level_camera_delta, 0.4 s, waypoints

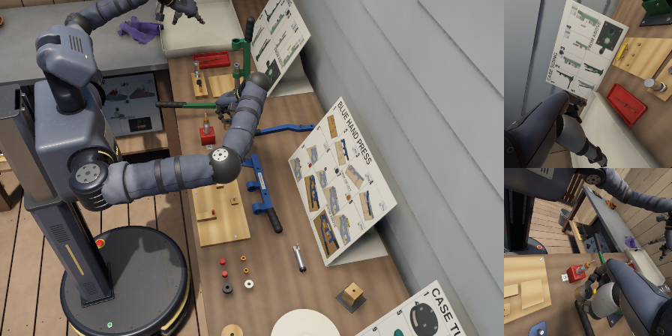R -72 1039 1112, 0 100 1, -83 0 55, 13, tips 15 27 124, 15 66 125, 7 44 64, -10 42 57, -22 41 52. L -242 978 1622, -2 89 45, -100 0 -5, 70, tips 15 12 123, 16 -102 125, 6 -43 75, -10 -40 66, -22 -39 59. Base. Camera 1172, 1 75 66, 100 -1 0

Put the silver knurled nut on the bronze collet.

R448474530500417500487t502516496i502484495m500501499r500501499l500500500 L500500500500500500501t501501500i500497499m500500500r500499499l501500499 B500500500
